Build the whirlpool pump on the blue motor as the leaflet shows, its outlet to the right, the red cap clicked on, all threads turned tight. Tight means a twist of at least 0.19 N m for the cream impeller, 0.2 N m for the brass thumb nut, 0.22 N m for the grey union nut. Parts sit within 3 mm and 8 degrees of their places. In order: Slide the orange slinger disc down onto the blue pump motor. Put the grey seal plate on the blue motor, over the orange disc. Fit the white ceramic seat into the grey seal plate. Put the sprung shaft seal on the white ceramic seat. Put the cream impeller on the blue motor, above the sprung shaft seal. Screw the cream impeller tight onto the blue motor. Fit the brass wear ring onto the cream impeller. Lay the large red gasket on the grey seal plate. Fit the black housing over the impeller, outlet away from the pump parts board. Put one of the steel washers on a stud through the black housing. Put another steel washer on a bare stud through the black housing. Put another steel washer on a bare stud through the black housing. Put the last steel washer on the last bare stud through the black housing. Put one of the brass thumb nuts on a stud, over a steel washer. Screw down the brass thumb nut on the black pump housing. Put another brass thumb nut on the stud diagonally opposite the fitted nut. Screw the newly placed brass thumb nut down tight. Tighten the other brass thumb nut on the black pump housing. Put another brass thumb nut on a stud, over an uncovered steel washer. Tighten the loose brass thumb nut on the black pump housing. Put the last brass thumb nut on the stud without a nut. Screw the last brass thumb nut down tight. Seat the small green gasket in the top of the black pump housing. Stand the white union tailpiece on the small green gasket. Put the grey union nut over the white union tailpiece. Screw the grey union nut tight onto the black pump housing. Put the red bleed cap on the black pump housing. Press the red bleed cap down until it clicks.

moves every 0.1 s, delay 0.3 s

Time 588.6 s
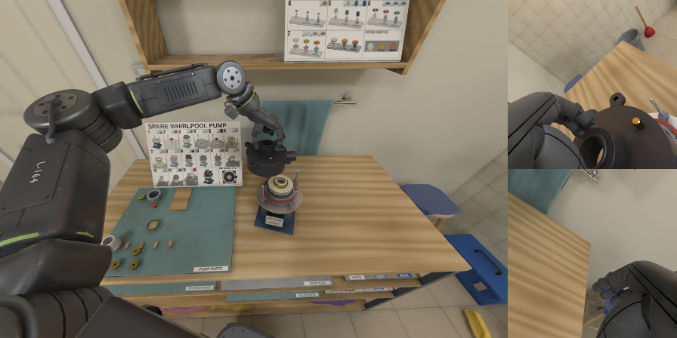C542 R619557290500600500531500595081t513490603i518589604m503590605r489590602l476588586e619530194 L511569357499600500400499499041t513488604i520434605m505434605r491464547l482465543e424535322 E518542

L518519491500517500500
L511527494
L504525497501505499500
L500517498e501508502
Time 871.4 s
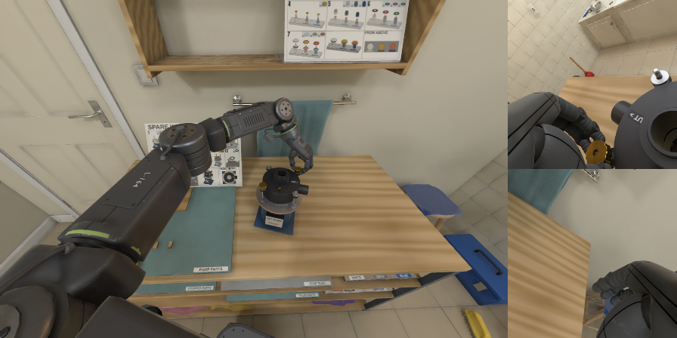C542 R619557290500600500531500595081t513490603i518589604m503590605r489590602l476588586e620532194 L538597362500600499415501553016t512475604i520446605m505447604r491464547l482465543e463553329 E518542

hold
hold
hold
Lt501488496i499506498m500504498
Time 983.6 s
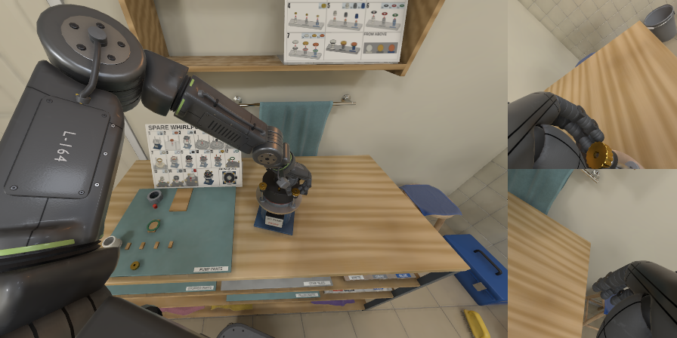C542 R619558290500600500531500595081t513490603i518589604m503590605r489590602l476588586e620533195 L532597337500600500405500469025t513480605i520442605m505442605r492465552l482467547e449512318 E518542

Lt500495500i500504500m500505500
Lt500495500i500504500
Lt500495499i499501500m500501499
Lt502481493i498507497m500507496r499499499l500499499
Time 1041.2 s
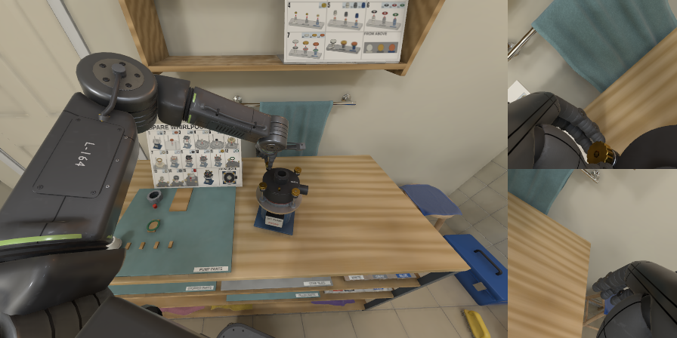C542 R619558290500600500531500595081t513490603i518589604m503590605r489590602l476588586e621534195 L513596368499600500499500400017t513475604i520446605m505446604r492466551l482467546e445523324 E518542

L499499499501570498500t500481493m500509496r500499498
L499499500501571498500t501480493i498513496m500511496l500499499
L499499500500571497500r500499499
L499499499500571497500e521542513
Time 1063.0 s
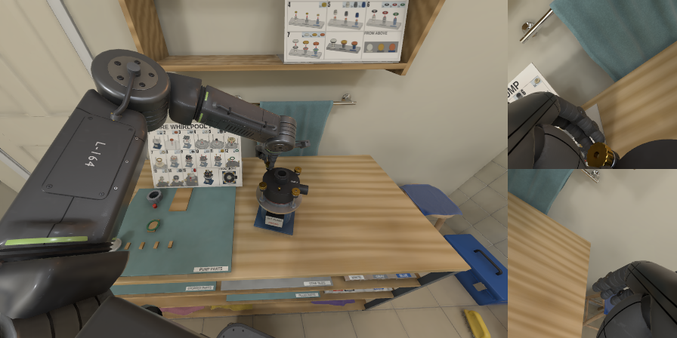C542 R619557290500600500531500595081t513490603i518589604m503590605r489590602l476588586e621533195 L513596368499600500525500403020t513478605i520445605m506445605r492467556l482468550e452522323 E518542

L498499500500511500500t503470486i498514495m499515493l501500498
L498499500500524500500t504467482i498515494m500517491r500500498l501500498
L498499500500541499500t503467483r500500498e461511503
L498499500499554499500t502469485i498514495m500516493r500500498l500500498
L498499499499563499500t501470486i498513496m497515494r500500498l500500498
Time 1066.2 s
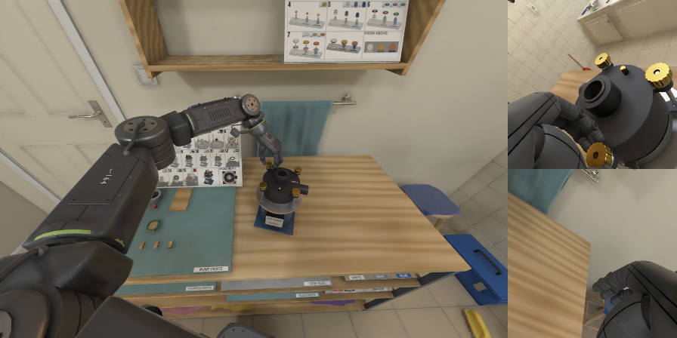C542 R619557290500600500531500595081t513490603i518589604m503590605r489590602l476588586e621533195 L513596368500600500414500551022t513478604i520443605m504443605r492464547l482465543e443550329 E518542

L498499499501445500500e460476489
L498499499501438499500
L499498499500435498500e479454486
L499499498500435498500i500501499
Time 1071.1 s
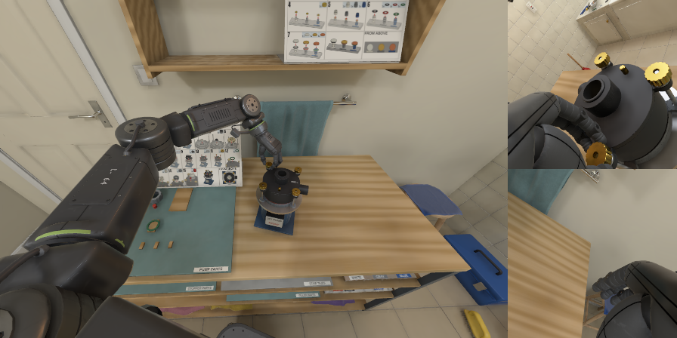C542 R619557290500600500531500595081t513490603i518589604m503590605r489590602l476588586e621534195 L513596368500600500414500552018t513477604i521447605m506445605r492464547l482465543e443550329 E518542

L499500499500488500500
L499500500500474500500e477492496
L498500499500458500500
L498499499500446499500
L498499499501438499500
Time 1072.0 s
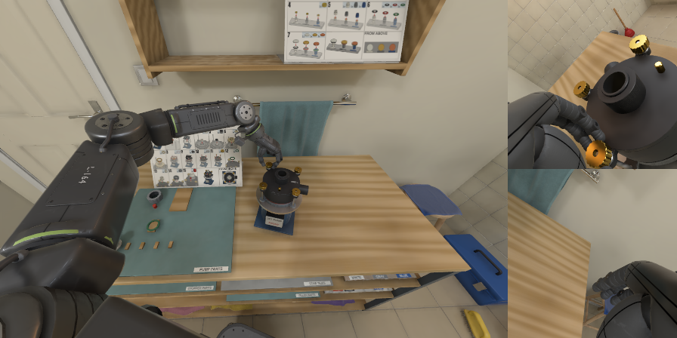C542 R619557290500600500531500595081t513490603i518589604m503590605r489590602l476588586e621534195 L513597368498600500400498502023t513478604i521444605m505443605r492464547l482465543e432545327 E518542

L499498498501433498500
L500498500502433498500i499501499
L500498501502432499500
L500498501502432499500e550489503
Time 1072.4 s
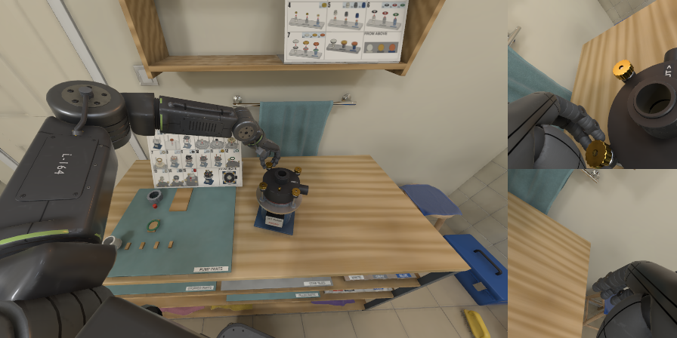C542 R619558290500600500531500595081t513490603i518589604m503590605r489590602l476588586e621534195 L513597368498600499422498437023t513478604i521443605m505443605r492464547l482465543e430531324 E518542

L499498500502434500500i500501500e556489501
L499498499502450501500
hold
L499499499501486501500t501499500
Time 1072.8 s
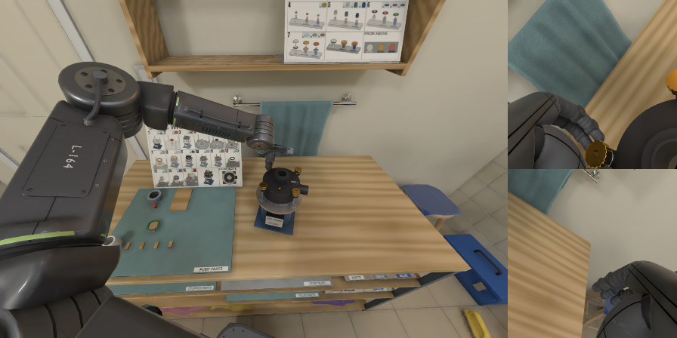C542 R619558290500600500531500595081t513490603i518589604m503590605r489590602l476588586e621534195 L513597368500600498482498402023t513478604i520444604m505442605r492464547l482465543e440526324 E518542

L498500499i500499500r500500501l500500501
Lt500500501i500498501r500503503l500500503
hold
Li499500501m500502500r500501507l501502506
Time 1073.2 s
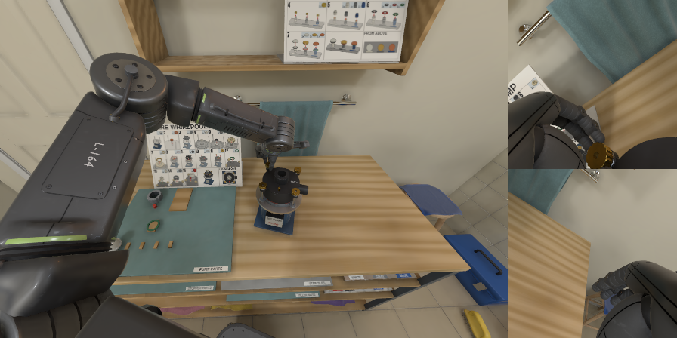C542 R619558290500600500531500595081t513490603i518589604m503590605r489590602l476588586e620534195 L513596368500600500524500403023t513479604i521444604m505443605r492464547l482465543e451523324 E518542

Lt499497500i499503500m500503500
Lt500490498i499505499m500504499
Lt500498500i500502500m500501500
Lt500492498i500504499m500503499
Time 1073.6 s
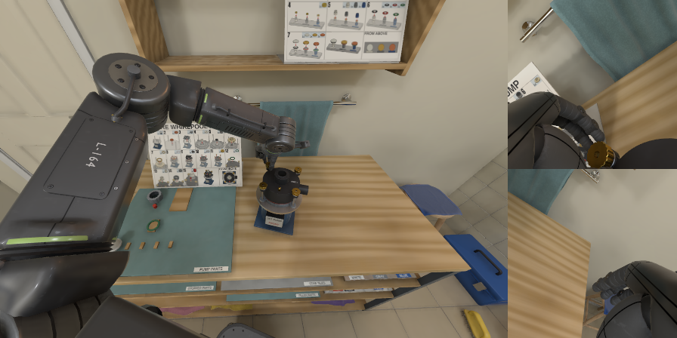C542 R619558290500600500531500595081t513490603i518589604m503590605r489590602l476588586e621534195 L513597368500600500526500403024t513479605i521443605m505443605r492467551l482466546e452523324 E518542

Lt502479492i499511497m499510496r500500498l500500498
Lt504466483i497517493m499517492
Lt504465483i497517493m499517492r500500497
L498499500500501500500t504467484l501500498
L498499500500510500500t503469485i498516494r500500498
L498499500500523500500t503471487i499514495m500514494r500500498l501500498
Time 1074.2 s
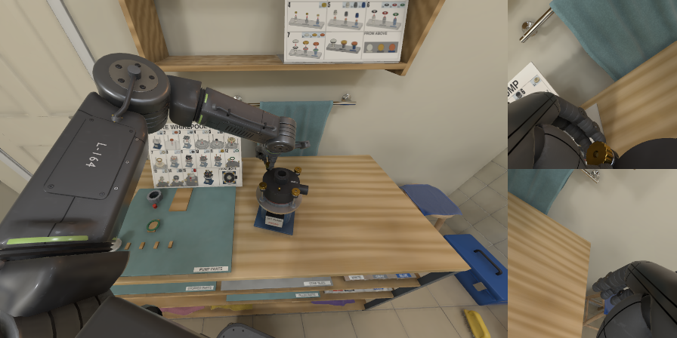C542 R619558290500600500531500595081t513490603i518589604m503590605r489590602l476588586e621534195 L513597368499600500526500403016t513475604i520447605m505446605r492466554l482467548e452523324 E518542

L498499499500539500500t502475490i499512496m500511495r500500498l500500498
L498499499499553500500t500478492i499510497m500510496r500500498e453514501
L498499499499562500500t500481494i498508498m500508497r500500498l500500498
L498499499500566499500t499484495i498508498m500507498r499500498
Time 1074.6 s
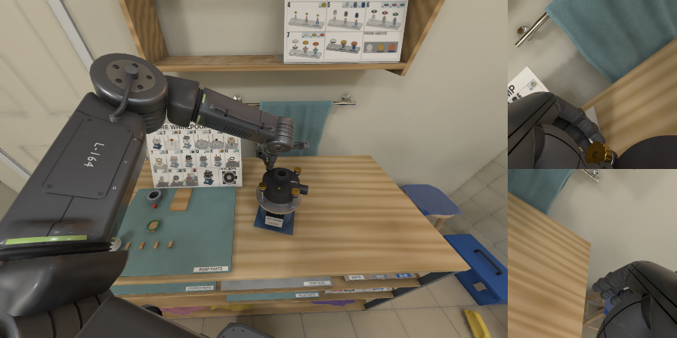C542 R619558290500600500531500595081t513490603i518589604m503590605r489590602l476588586e620534195 L513597368499600500518500402016t514475604i519447605m504447605r492466551l483467546e450524324 E518542

L498499499500568499500t499486496i499507498r499499498l500499499
L498500500501568498500t499487496m501506498l500499499
L498500500501569498500t499488496i499507498m501507497
L498499500501568498500m500508497r500499499l500499499
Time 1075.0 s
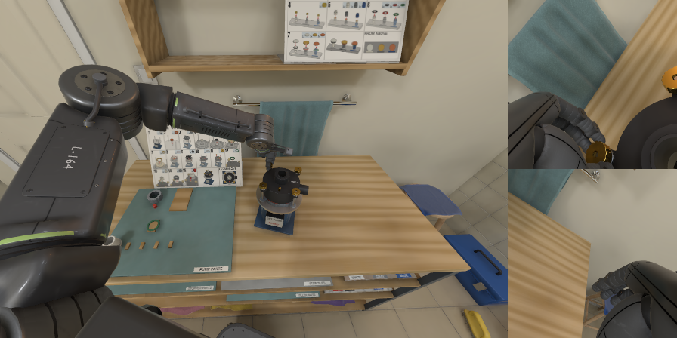C542 R619558290500600500531500595081t513490603i518589604m503590605r489590602l476588586e621534195 L513597368498600499461498408017t514475604i520446605m504446605r492466549l482467544e436528324 E518542

L498499500500569498500t500485495i499508497m500509496
L499499500500569497500t501482494i499510497m500510496r500499499e521540512
L499500500499570497500t501479492i498511496m500511495
L499499499499567497500t501477491i498511496m499512495r500499500e549520512
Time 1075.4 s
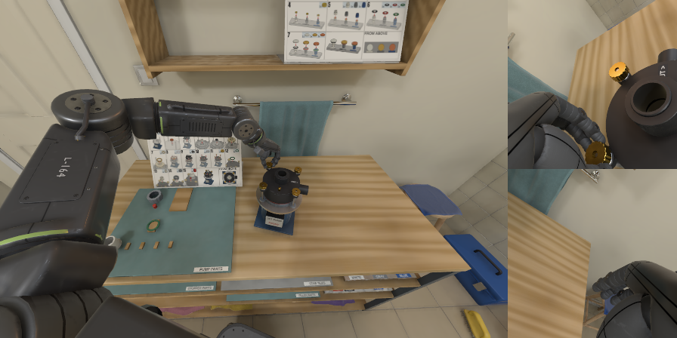C542 R619557290500600500531500595081t513490603i518589604m503590605r489590602l476588586e621534195 L513597368497600500410497456017t513475604i520446605m505445605r491465548l482466543e428537325 E518542

L499499498499551497500
L499499498499531498500i498512496
Lm500512495
hold
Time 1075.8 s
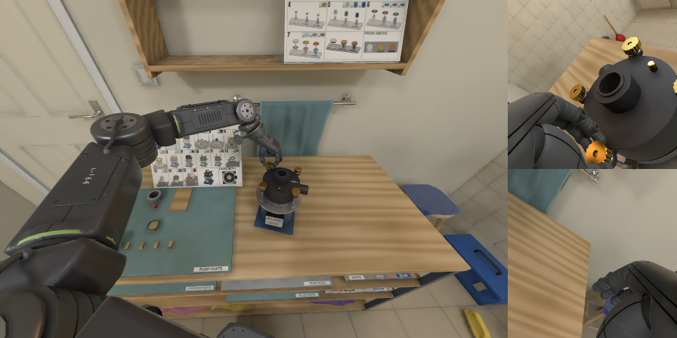C542 R619557290500600500531500595081t513490603i518589604m503590605r489590602l476588586e621534195 L513597368498600501404498527016t513475604i520446605m505446605r492464547l482465543e436548328 E518542

L499499499500502500500
hold
Lt500479492i498510497m500511496
hold
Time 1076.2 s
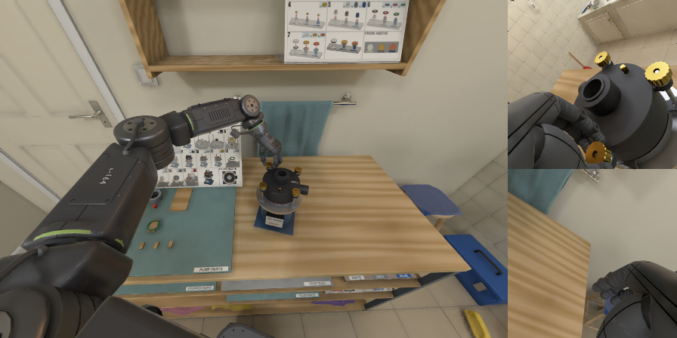C542 R619558290500600500531500595081t513490603i518589604m503590605r489590602l476588586e621534195 L513597368500600500414500551016t513475604i520447605m505446605r492464547l482465543e443549329 E518542

Lt500484495i499508498m500508497
Lt500494498i500503499m500503499
Lt500501500i500500499m500500499
Lt500501500i500499500m500499500
Lt500501500i500498500m500498500
Lt500501500i500498500m500498500
Lt500502500i500498500m500498500
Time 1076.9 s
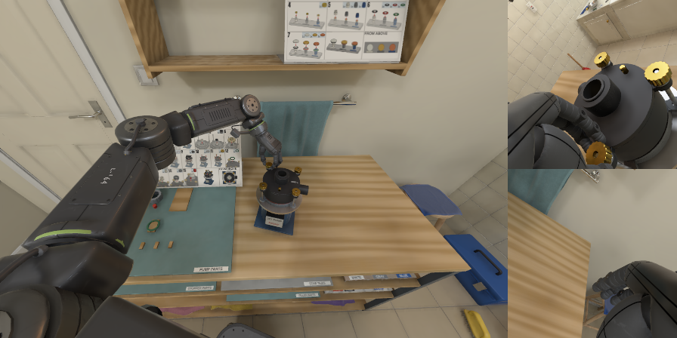C542 R619558290500600500531500595081t513490603i518589604m503590605r489590602l476588586e621534195 L513597368500600500414500552019t513477604i520446605m505445605r492464547l482465543e443549329 E518542

Li500499500
L499499499500499500500m499500500
L499499499500488500500i500499500m500500501r500501504l501502502
L499499499500474500500m501500500r500501503l500502504
L498500499500457500500m501500500r500502506
L498499499500445500500t499500500r500500503e459479489
L498499499501438499500m500499500r500500503
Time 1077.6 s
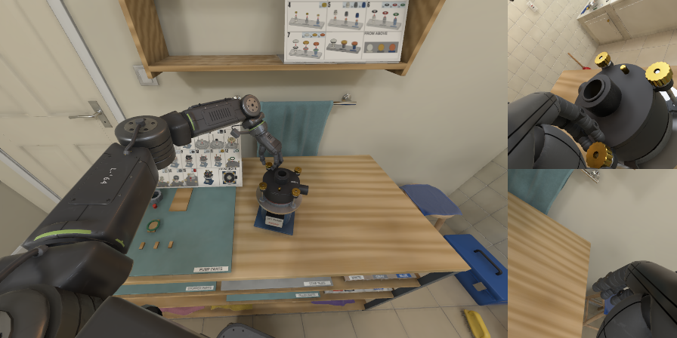C542 R619558290500600500531500595081t513490603i518589604m503590605r489590602l476588586e621534195 L513597368500600500413500550024t513479605i520443605m504443605r492464548l482466543e443549329 E518542

L499498498501435498500r500500502l501500501
L500498498501434498500r500501503e492448486
L500498497501434498500r500500501l501500501e504453489
L500498498501434498500r500500501l500500501e512469495
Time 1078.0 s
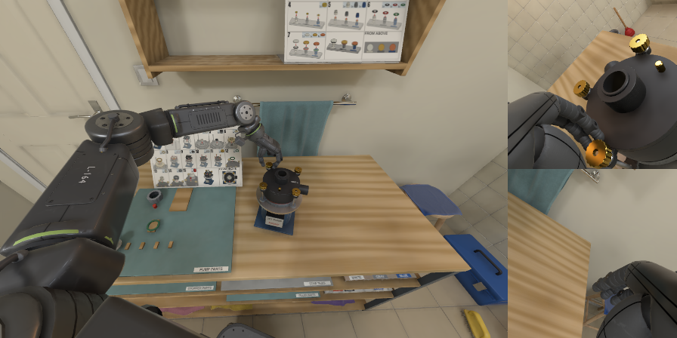C542 R619557290500600500531500595081t513490603i518589604m503590605r489590602l476588586e621534195 L513597368498600500400498501025t513479605i520442605m506442605r492465553l482467547e432544327 E518542

L500498499501434498500l500500501
L500498500502433498500l500500502
L500498501503432499500
L500498501503432500500e550487503
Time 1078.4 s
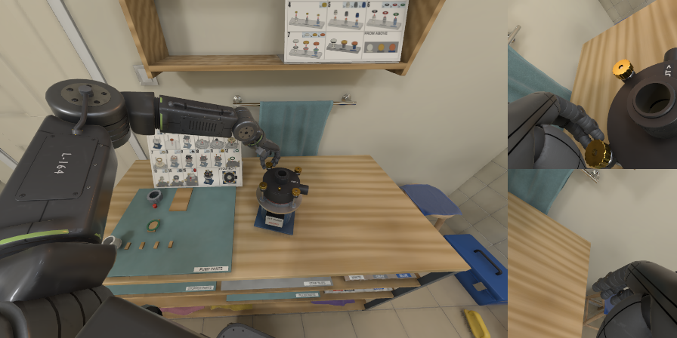C542 R619557290500600500531500595081t513490603i518589604m503590605r489590602l476588586e621534195 L513597368498600499423498437025t512479605i520442605m505442605r492466555l482467548e430531324 E518542

L499498500502434500500e556487501
L499498500502450501500
L499498499
hold
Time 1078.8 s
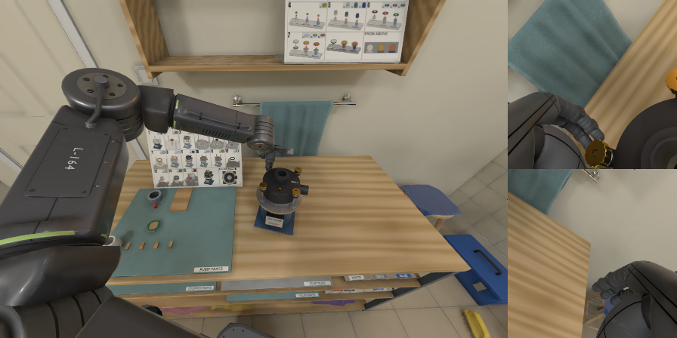C542 R619558290500600500531500595081t513490603i518589604m503590605r489590602l476588586e621534195 L513597368500600498482498402025t512479605i520442605m506441605r492466555l482467550e440528325 E518542

hold
hold
L499499499500499500500
L499499499
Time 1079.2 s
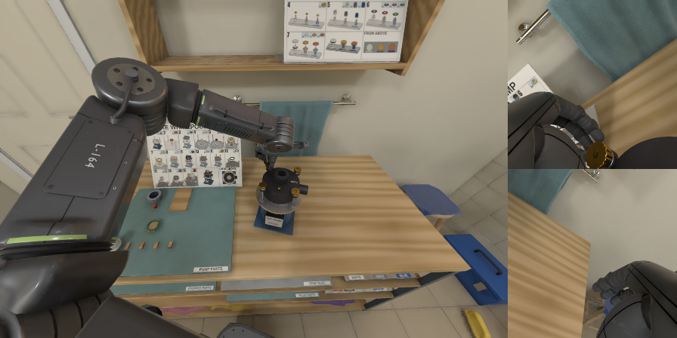C542 R619558290500600500531500595081t513490603i518589604m503590605r489590602l476588586e620534195 L513597368500600500524500403025t512479605i520442605m506441605r492466555l482467550e450525324 E518542

hold
Lt500497500i499501500m500502500
Lt500495500i499504500m500505500
hold
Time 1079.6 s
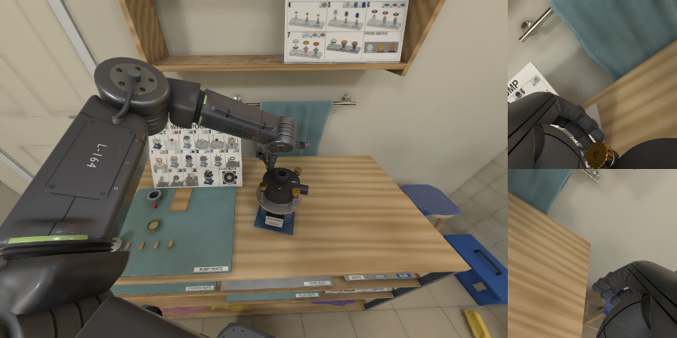C542 R619558290500600500531500595081t513490603i518589604m503590605r489590602l476588586e621534195 L513597368499600500526500403025t512479605i520442605m506441605r492466555l482467550e451525324 E518542

Lt501500500i500504500m500504500
Lt501489497i500504499m500504498r500500499
Lt502476491i499509497m499509495r500500497l500500498
L499500499500502500500t503469486i498513495m499513493
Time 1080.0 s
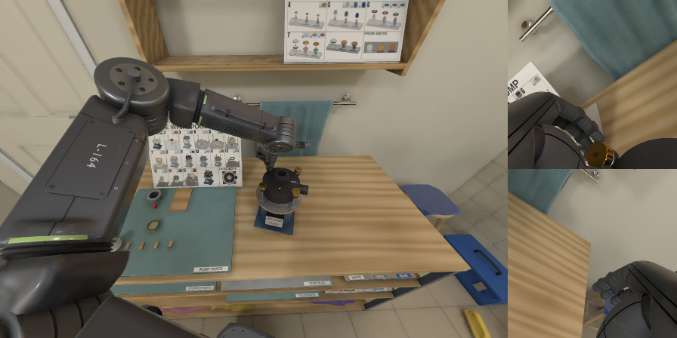C542 R619558290500600500531500595081t513490603i518589604m503590605r489590602l476588586e621534195 L513597368499600500526500403020t513478605i520445605m506445606r492466555l482467550e451525324 E518542

L499499499500511500500l501500498
L498499500500523500500t503469485i498515494m499515493r500500498l501499498
L498499500500539500500t503467484i498516494m499516493r500500498
L498499500500552499500t503469485i498515494m500515493r500500498l500500498e458505498
L498499500500562499500t502471486i498513495m501514494r500500498l500500498
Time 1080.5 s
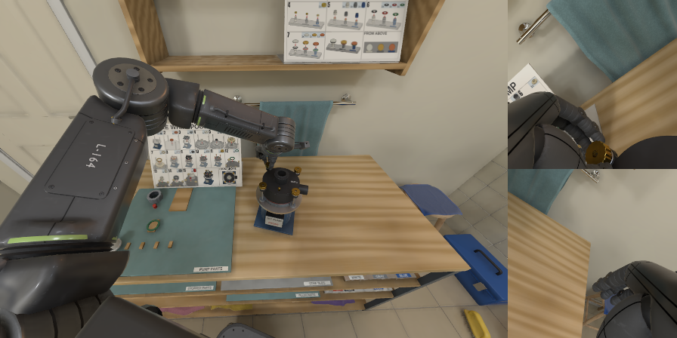C542 R619558290500600500531500595081t513490603i518589604m503590605r489590602l476588586e621534195 L513597368499600500521500402016t513474604i520446605m505446604r492466552l482467548e450525325 E518542

L498499500500566499500t502474489i498511496m501512495r500500498
L498499499500568499500t501476491i498510497m500511496r500500498l500500498
L498499500501568499500t500478492i498509497m499510496r500499498l500499498
L498499500501568498500t500480492m500510496
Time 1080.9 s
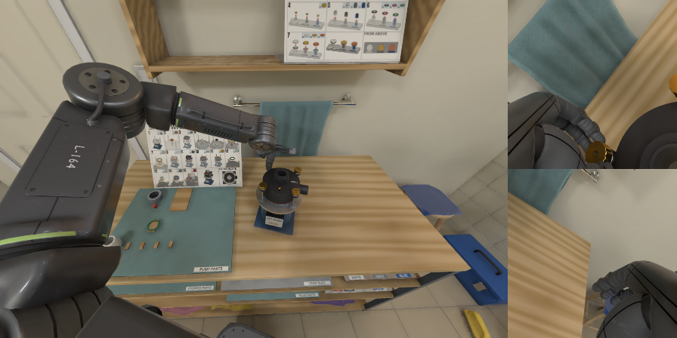C542 R619558290500600500531500595081t513490603i518589604m503590605r489590602l476588586e621534196 L513597368499600499469499405016t513474604i520447605m505446605r492466550l482467545e440526324 E518542

L499499500501568498500t500482493i499509497m500510496
L499499500500569497500t500483494r499499499l500499499
L499499500500569497500t500480493i499510497e521543513
L499499499499570497500t501477491m499512495
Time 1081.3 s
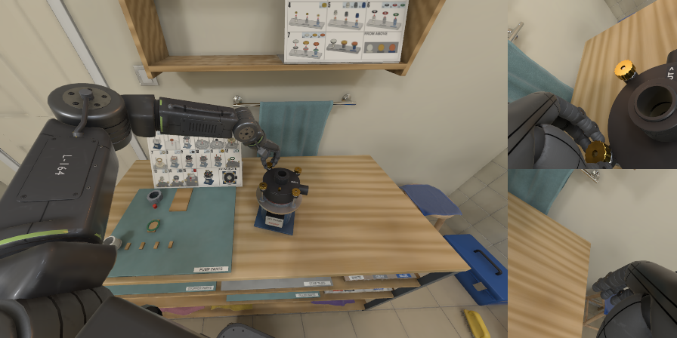C542 R619558290500600500531500595081t513490603i518589604m503590605r489590602l476588586e621534195 L513597368497600499414497449016t513474604i520446605m505445605r492465548l482466543e429533324 E518542

L499499499499567497500i498511497
L500499498499552497500
Lt500478491
hold
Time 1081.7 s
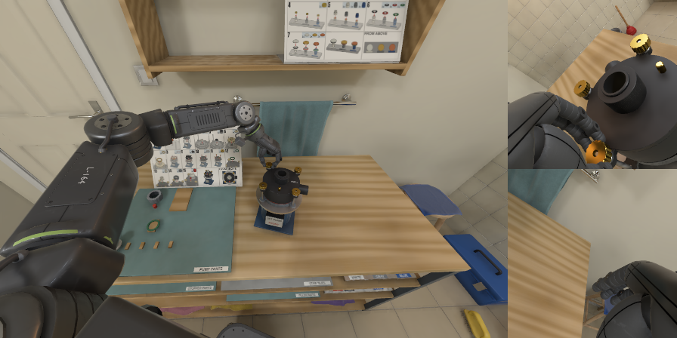C542 R619558290500600500531500595081t513490603i518589604m503590605r489590602l476588586e621534195 L513597368498600501402498518016t513474604i521446605m505445605r491464547l482465543e432546327 E518542

Lt500479492m500511496
hold
Li498509497m501510496
Lt500483495i499507498m500508497
